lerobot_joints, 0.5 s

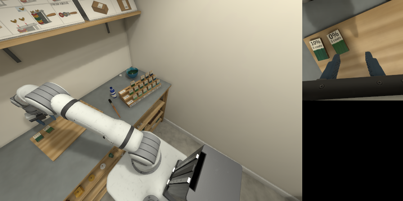R joints -16 58 60 5 56 -157, 760 212 937, 10 10 -99, -17 -98 -12, 52. Torso joints 547. Base. Camera -32 87 1574, 37 -53 -76, -82 -57 0
{"j1.pos": -15.6, "j2.pos": 57.9, "j3.pos": 59.7, "j4.pos": 5.0, "j5.pos": 55.6, "j6.pos": -156.8, "grip.pos": 47, "t1.pos": 546.6, "forward.pos": 0.0, "left.pos": 0.0, "turn_left.pos": 0.0}

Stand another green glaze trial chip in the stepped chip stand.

{"j1.pos": -20.4, "j2.pos": 65.3, "j3.pos": 51.6, "j4.pos": -2.1, "j5.pos": 53.0, "j6.pos": -168.3, "grip.pos": 47, "t1.pos": 546.6, "forward.pos": 0.0, "left.pos": -0.1, "turn_left.pos": 0.0}
